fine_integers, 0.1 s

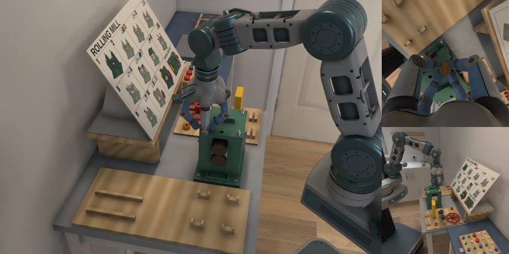R 433 273 171, 2 -2 -100, 74 -67 3, 22, tips 0 -23 157, 22 0 157, 0 18 157, -19 0 157. Base. Camera -187 835 849, 60 -49 -63, -63 -77 0
43276,27316,17149,28500,12648,150,2152,0,-2299,15654,2244,0,15653,0,1753,15672,-1871,0,15714,0,0,0

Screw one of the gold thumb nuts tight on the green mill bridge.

43365,27420,17034,24779,18977,212,630,0,-2026,15556,1903,0,15502,0,981,15279,-1477,0,15516,6,0,-1
